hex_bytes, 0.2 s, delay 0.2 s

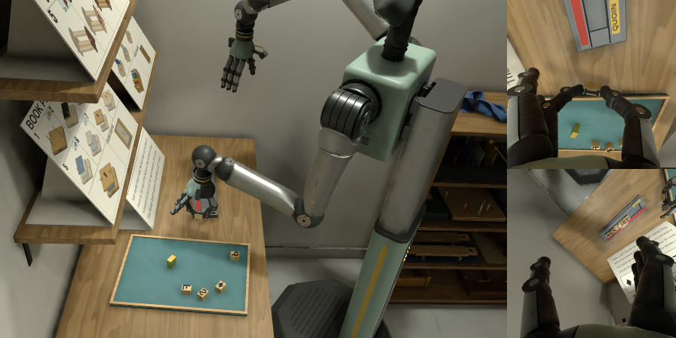R 25 780 1535, 0 100 0, -54 0 -84, 126, tips 0 -75 145, 23 74 147, 0 74 147, -23 74 147. L -86 1124 1210, -5 100 1, 99 5 -17, 23, tips 0 22 144, 23 -82 143, 0 -19 146, -23 -84 143. Base. Camera 1205, 5 61 79, 100 -9 0

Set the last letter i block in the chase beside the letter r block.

800800800800800800000800800800800800800800800800800800800A4981381D8037E3677EF5800800800800800800800800800800800800800800800
